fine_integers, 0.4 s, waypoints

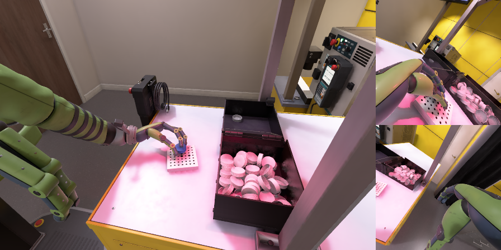R 568 -74 278, 0 0 -100, 100 0 0, 118, tips 15 -28 141, 23 110 144, 6 110 144. L 664 278 46, 89 -32 -31, -38 -92 -13, 28, tips 16 -15 146, 23 -47 143, 6 -70 144. Camera 803 -155 468, -19 78 -59, 98 21 -4
56772,-7359,27827,-22179,-22218,13,11810,1507,-2774,14082,2316,11015,14384,617,11042,14376,66387,27776,4632,23742,-5901,17682,2841,1561,-1501,14649,2315,-4662,14296,603,-7023,14412

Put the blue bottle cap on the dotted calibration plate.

56775,-7368,27812,-22187,-22229,12,11810,1507,-2774,14083,2316,11015,14384,617,11042,14376,67071,26218,3117,23726,-5939,17647,2549,1509,-1718,14658,2312,-4643,14289,604,-6680,14310
